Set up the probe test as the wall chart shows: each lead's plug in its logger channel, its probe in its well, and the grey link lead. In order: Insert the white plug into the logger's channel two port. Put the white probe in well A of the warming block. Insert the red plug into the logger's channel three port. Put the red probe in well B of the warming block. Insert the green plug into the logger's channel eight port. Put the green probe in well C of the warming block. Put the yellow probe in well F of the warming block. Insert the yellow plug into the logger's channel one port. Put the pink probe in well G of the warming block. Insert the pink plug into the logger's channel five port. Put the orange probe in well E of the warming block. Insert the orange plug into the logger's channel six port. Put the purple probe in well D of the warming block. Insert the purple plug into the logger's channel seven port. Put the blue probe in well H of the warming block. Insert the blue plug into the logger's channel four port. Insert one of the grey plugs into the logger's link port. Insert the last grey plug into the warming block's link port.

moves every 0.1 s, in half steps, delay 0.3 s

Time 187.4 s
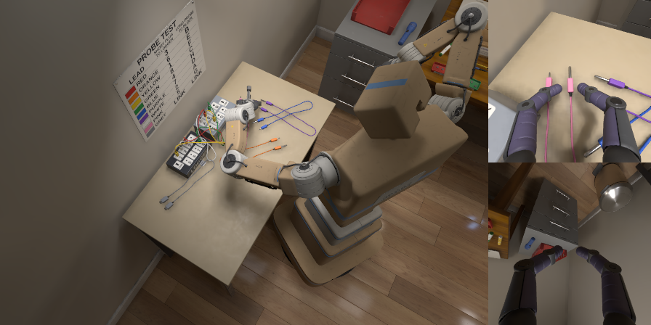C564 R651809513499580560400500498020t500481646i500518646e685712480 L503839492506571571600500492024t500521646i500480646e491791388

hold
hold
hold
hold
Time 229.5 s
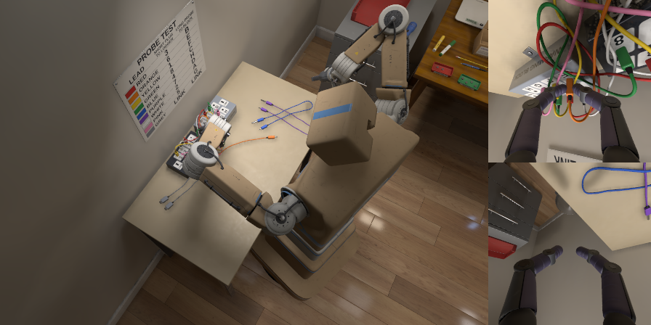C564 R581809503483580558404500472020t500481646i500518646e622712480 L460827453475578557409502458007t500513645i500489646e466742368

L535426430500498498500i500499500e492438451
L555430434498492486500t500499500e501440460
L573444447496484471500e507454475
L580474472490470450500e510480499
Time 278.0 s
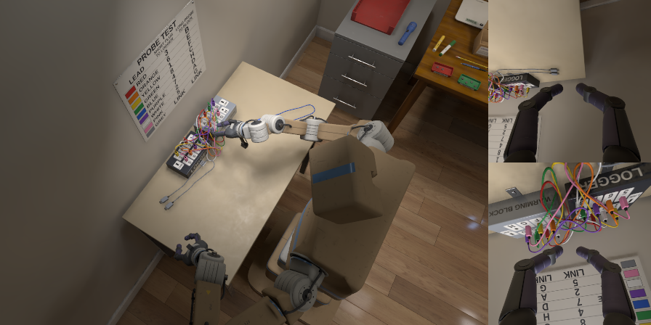C564 R469808439428556541438474426020t500481646i500518647e567805432 L445807321449573546433501425020t500518646i500482647e476740237

R516518550439506520500e548456567
R532524552432508514500e553454561
R548526554427512505500e555450557
R564530554424518498500e558448552
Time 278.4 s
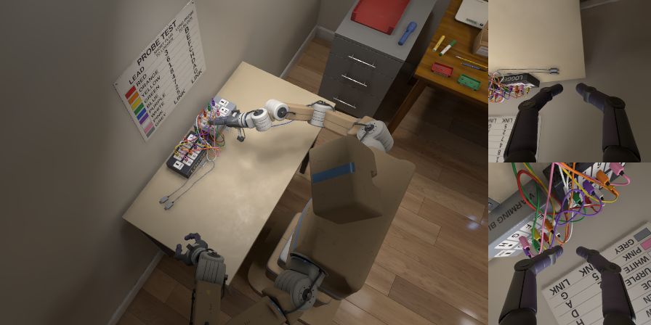C564 R467810449418550529444439445020t500481646i500518647e575798446 L445807321449573546433501425020t500518646i500482647e476740236

R578530556418522492500e561448546
R586524553419526486500e558450538
R596518551418532481500e558452532
R601512545418536478500e557448527
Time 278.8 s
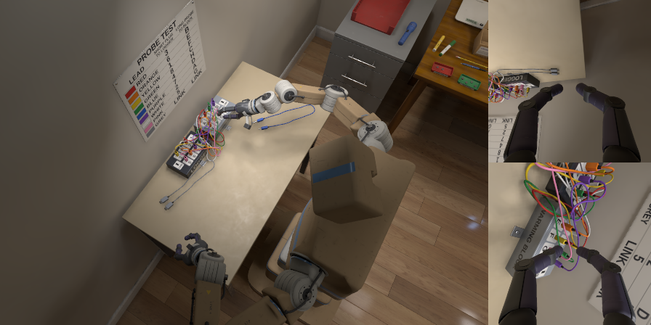C564 R477816459418557510442419490020t500481646i500518647e587788458 L445807321449573546433501425020t500518646i500482647e476740236

R600506537422538476500e552452521
R601500533426538477500e551460514
R591494526434536478500e541468509
R584490521440534478500e540470505
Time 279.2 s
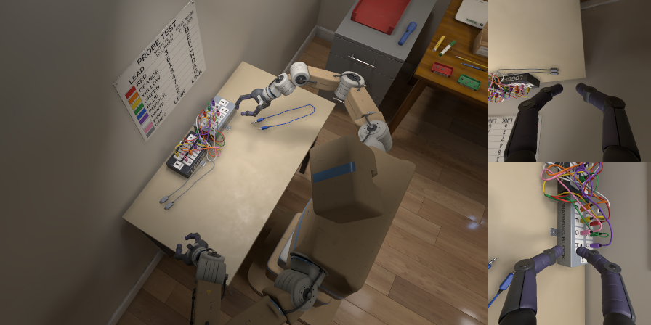C564 R499820470427568490439443556020t500481646i500518647e604776466 L445807321449573546433501425020t500518646i500482647e476740236

R571488513450530482500e530478504
R557486509460526485500e526480501
R544490506469520488500
R530492502479512491500
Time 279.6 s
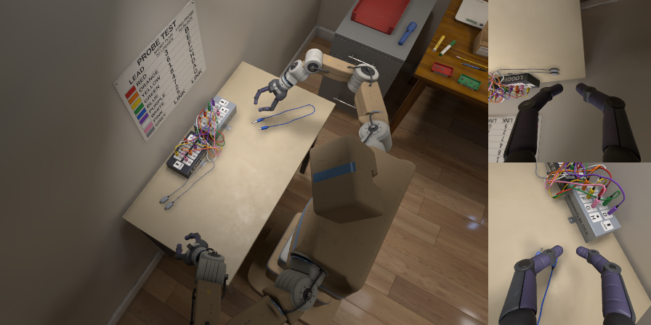C564 R515820474433571479450478584020t500481646i500518647e612771467 L445807321449573546433500425020t500518646i500482647e476740236

R516494500489506495500
hold
hold
hold
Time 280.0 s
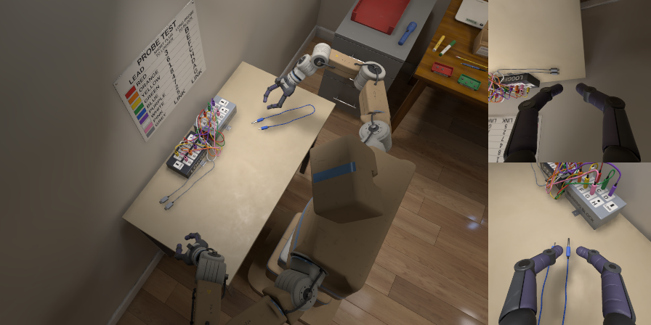C564 R523818475435571473461499592020t500481646i500518647e617768467 L445807321449573546433500425020t500518646i500482647e476740237

hold
hold
R501496494
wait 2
R502498498
hold
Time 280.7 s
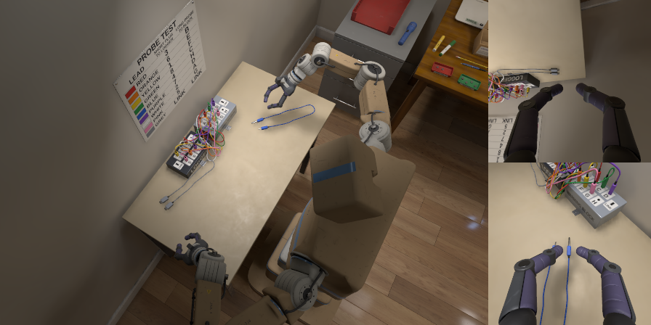C564 R523818475435571473461500592020t500481646i500518647e617768467 L445807321449573546433500425020t500518646i500482647e476740237

R502498498t500498500i500502500
R502512498
R502530498
R500550498500500502500
R502562498
R502552498
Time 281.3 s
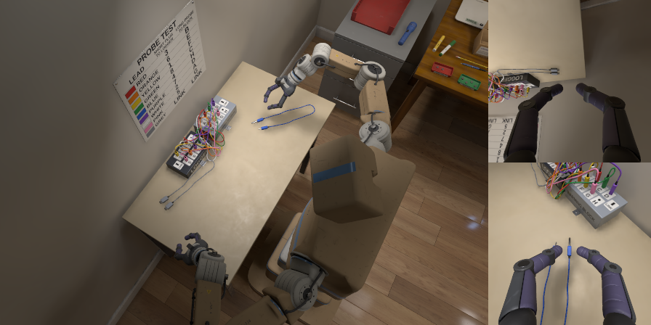C564 R524819475435571473461500592023t500480646i500519647e617768467 L445807321449573546433500425020t500518646i500482647e476740237

R502536498
R502514498
hold
R502498498
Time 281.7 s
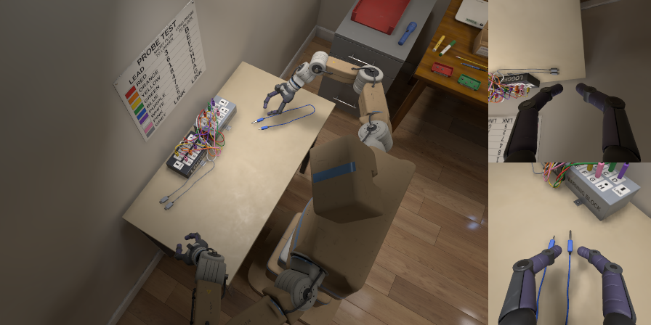C564 R523831475435570472461500592024t500479646i500520647e617773467 L445807321449573546433500425020t500518646i500482647e476740237

hold
hold
R494506497
R487518492
R479530489
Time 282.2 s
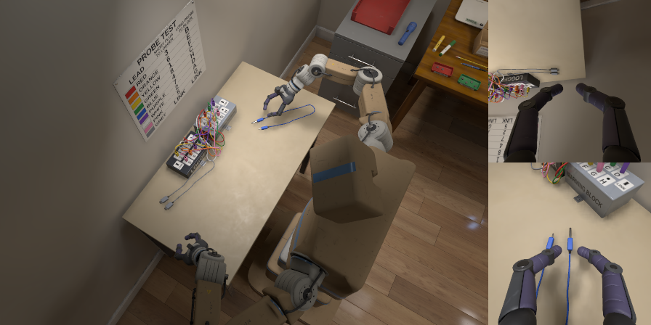C564 R524833475435570473461500592024t500479646i500520647e617773466 L445807321449573546433500425020t500518646i500482647e476740237

R473534487
R479534489
R489532493
R496524498
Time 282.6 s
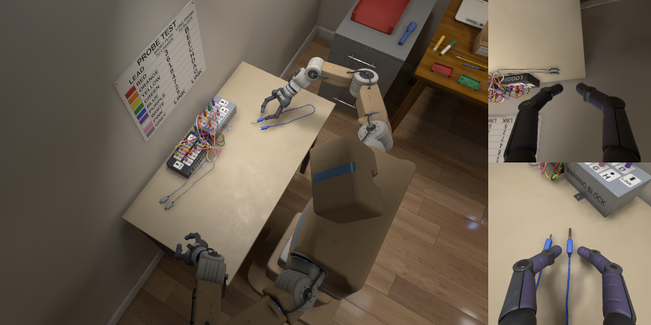C564 R520838474435570472461500592024t500479646i500520647e614776466 L445807321449573546433500425020t500518646i500482647e476740237

R500514498
hold
hold
Rt500505500i500495500
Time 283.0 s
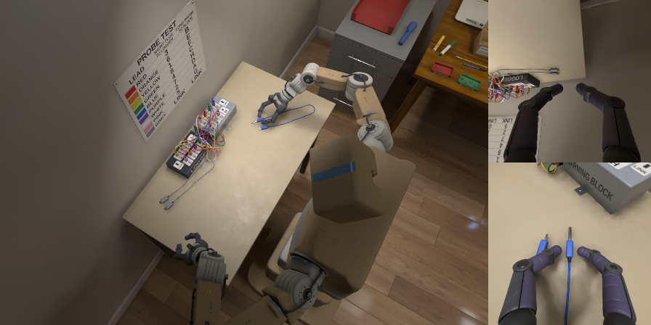C564 R517845473435570472461500592024t500479646i500520647e610780465 L445807321449573546433500425020t500518646i500482647e476740237

hold
Rt500505500i500495500
Rt500505500i500495500
Rt500505500i500495500
Rt500505500i500495500
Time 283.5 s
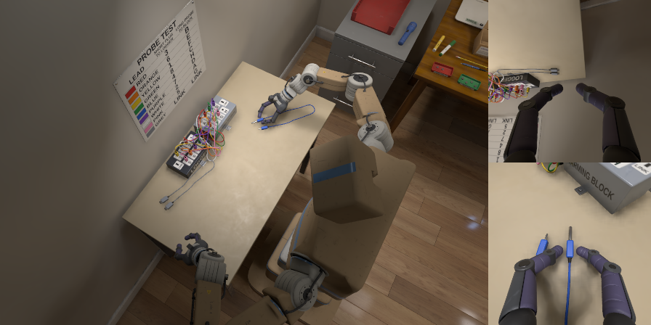C564 R517845472434570472461500592018t500482646i500517647e610780465 L445807321449573546433500425020t500518646i500482647e476740237

Rt500506500i500494500
Rt500508497i500489496
Rt500517491i500476487
Rt500525485i500465477
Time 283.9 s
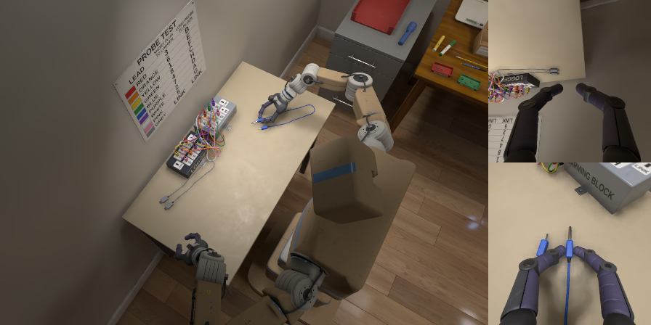C564 R517845472434570472461500592009t500487647i500513647e610780465 L445807321449573546433500425020t500518646i500482647e476740237

Ri500465477
Rt500525486i500464477
Rt500524487
hold
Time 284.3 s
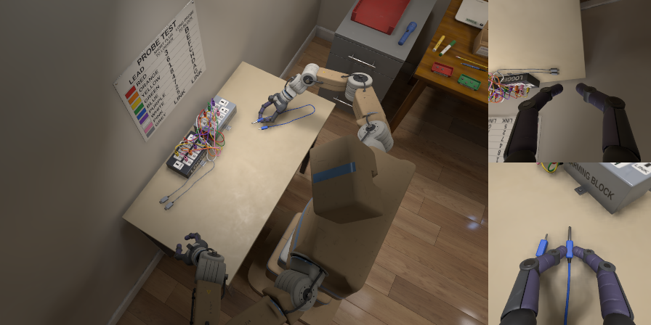C564 R517845472434570472461500592005t500489645i500511646e610780465 L445807321449573546433500425020t500518646i500482647e476740237

hold
R502480498
R498458500502498500500
R482424500516486504500t500522488i500467480e487464510
R464402499531472506500t500516493i500475487e466450512
R454402500547458508500t500512495i500480491
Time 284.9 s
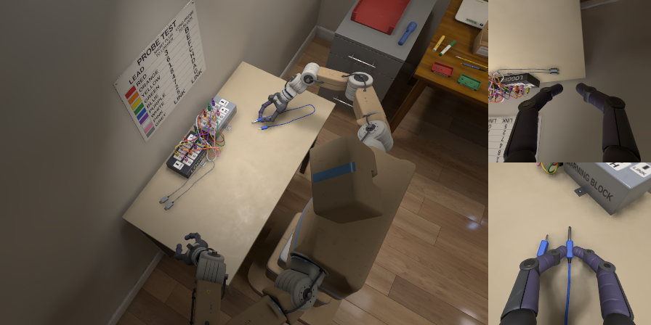C564 R517843472435570473461500592005t500489645i500511646e610780465 L445807321449573546433500425020t500518646i500482647e476740237

R448416499558448507500t500511495i500482491
R446428499564444506500t500514493i500479489
R444434499566442506500t500517492i500475487
R446440499568442507500t500520490i500472484
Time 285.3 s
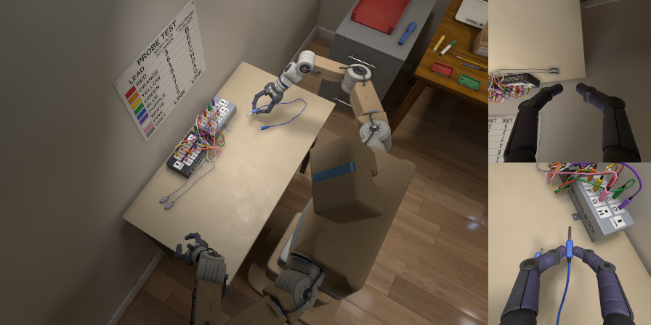C564 R508823473438575478438470573006t500488646i500511647e602768468 L445807321449573546433500425020t500518646i500482647e476740237

R448448499568444505500t500522489i500469481
R448454499570444503500t500524487i500466478
R450458500570444501500t500525486i500464477
R452462500571446499500
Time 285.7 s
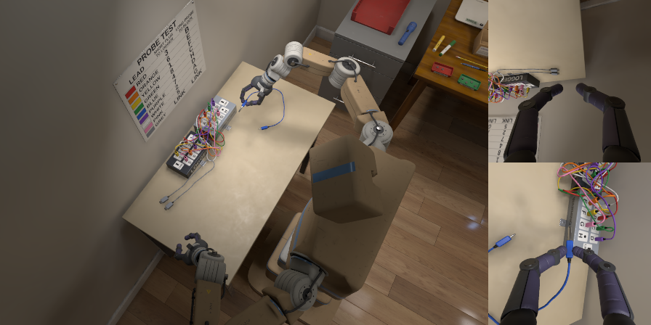C564 R498812474441580488421446528006t500488646i500511647e592761467 L445807321449573546433500425020t500518646i500482647e476740237

R454468498571448499500
R456476498571450497500
R458484499571452495500e460476479
R460496499576454491500e465478477
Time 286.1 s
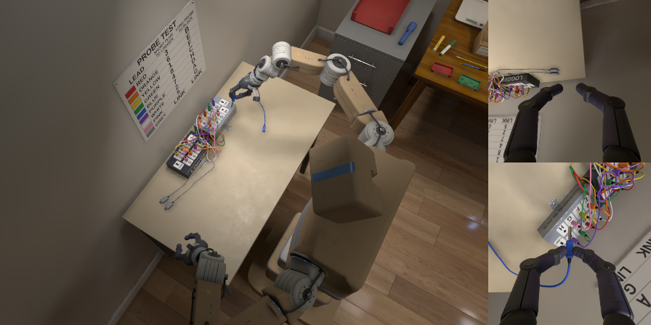C564 R487804475443582506422448466005t500489646i500511646e581752463 L445807321449573546433500425020t500518646i500482647e476740237

R466510498572458491500e468496482
R476536497549470494500e479516489
R488556498527484497500
R498558500510496499500
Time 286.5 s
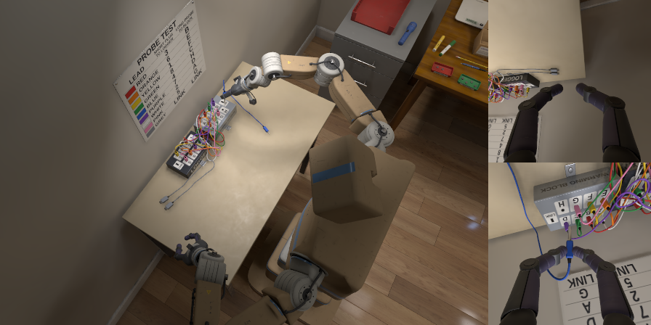C564 R477802475441576528440482422005t500489646i500511646e574747459 L445807321449573546433500425020t500518646i500482647e476740236

R502544498t500522489i500467480
R504532499t500516493i500475487
R504520499t500511495i500482491
R504508501
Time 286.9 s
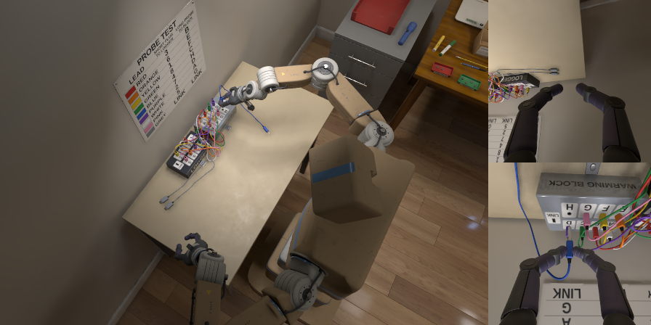C564 R474813475440572535448499414005t500489646i500511646e571751458 L445807321449573546433501425020t500518646i500482647e476740236

R504502501
hold
hold
hold
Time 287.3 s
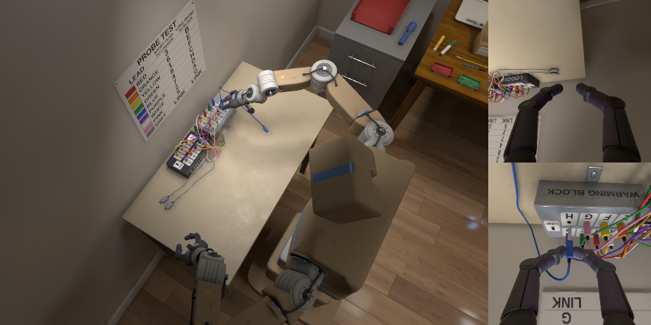C564 R474817475440572535448499414006t500488646i500511647e570754458 L445807321449573546433501425020t500518646i500482647e476740236

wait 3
R504498501
hold
hold
R502496500
hold
R502500500504500502500
R502504502505498505500
R502506502
R502504500
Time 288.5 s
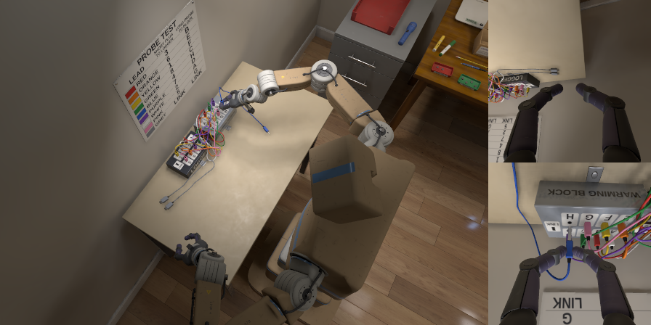C564 R475817476440572535448498414006t500488646i500511646e571754458 L445807321449573546433501425020t500518646i500482647e476740236

R502504500
R504506501
R504510499
R502514498
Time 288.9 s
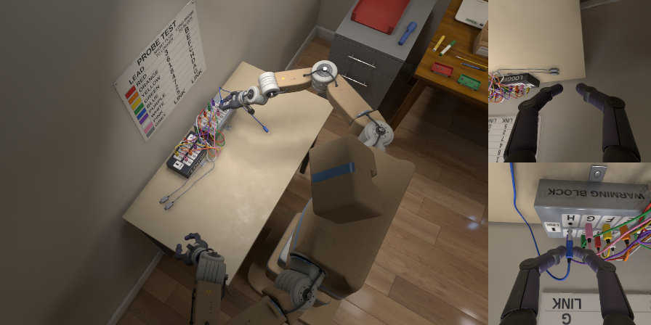C564 R474818476438570536449499414006t500488646i500511646e571756459 L445807321449573546433501425020t500518646i500482647e476740236

hold
hold
R504496501
hold
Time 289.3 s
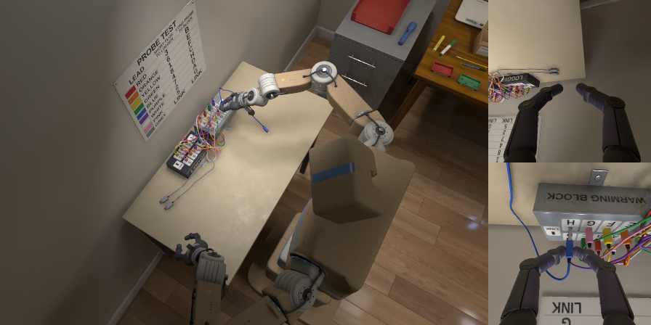C564 R474821476438570536449499414006t500488646i500511646e571757459 L445807321449573546433501425020t500518646i500482647e476740236

R504498501
R502502500
R502506500
R502508498
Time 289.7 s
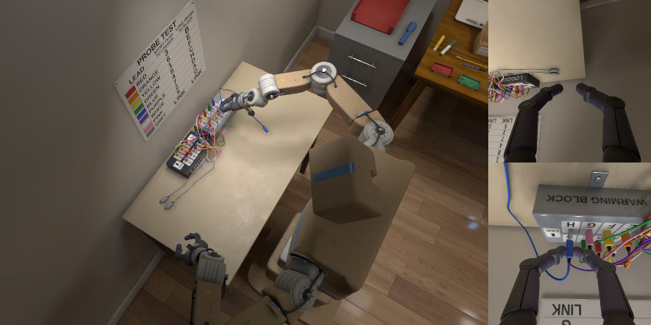C564 R474821476438570536449499414006t500488646i500511646e571758459 L445807321449573546433501425020t500518646i500482647e476740236

R504510499
R504512501t500514493i500478489
R502512500t500517492i500475487
R502510500t500512495i500482492
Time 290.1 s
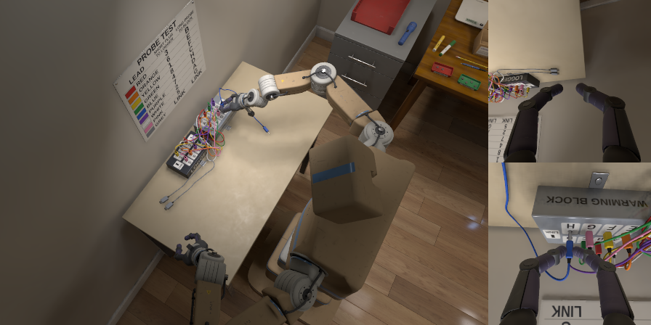C564 R474822476438570536449499414006t500488646i500511646e571758459 L445807321449573546433501425020t500518646i500482647e476740236

R504510501t500514494i500478489
R504512501t500516493i500475487
R504516501t500519491i500472484
R504518501t500521489i500469481
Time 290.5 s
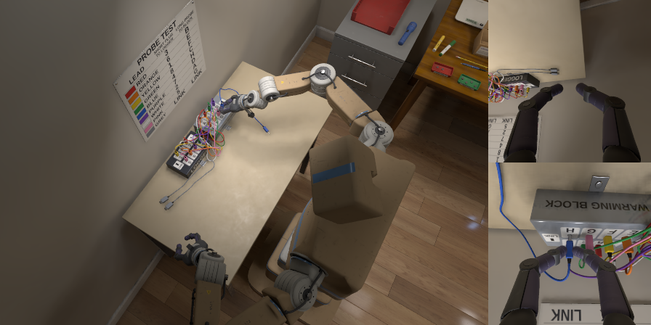C564 R474824476438569536449499414006t500488646i500511646e571759459 L445807321449573546433501425020t500518646i500482647e476740236

R502514500t500524488i500466479
R502512500t500525487i500465478
R502512500
R502512500t500524487
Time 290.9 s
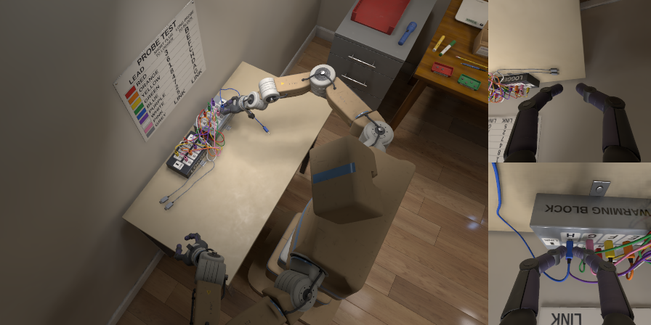C564 R474827476438569536449499414005t500488646i500511646e571761459 L445807321449573546433501425020t500518646i500482647e476740237

hold
hold
R504504501t500513494i500481491
R504498501t500500501i500499500
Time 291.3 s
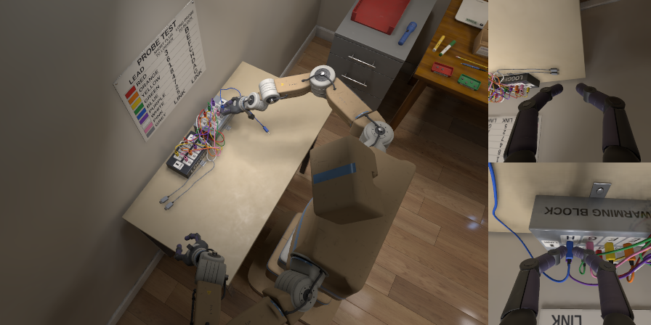C564 R474827476437569537449499414005t500489646i500511646e571762458 L445807320449573546433501425020t500518646i500482647e476740237

R504498501500500500500t500498500i500502500
R504496499t500496500i500503500
R515486494t500495499i500505500
R528468485t500495500i500506500
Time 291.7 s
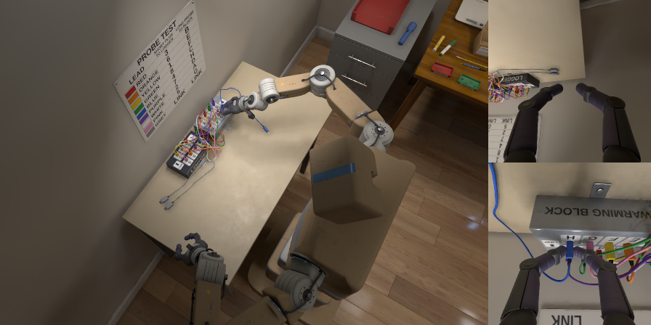C564 R474827476438569536449499414008t500488646i500512646e571761459 L444807321449573546433501425020t500518646i500482647e476740237

R548446474t500497500i500504500e532466518
R565430464e542456521
R582432460498500498500e548456522
R589444463495502493500
